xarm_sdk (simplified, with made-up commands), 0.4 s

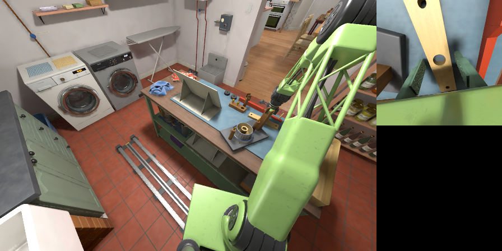R 792 -199 33, 0 0 -100, 91 -42 0, 66. Base. Camera 14 213 766, 61 15 -78, 24 -97 0
arm.set_servo_cartesian([792.4, -199.2, 32.5, -179.9, 0.0, 65.4])
arm.set_gripper_position(541)
base.move(0.0, 0.0, 0.0)

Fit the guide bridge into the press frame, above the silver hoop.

arm.set_servo_cartesian([792.6, -199.2, 20.8, -180.0, 0.0, 65.4])
base.move(0.1, 0.1, 0.0)
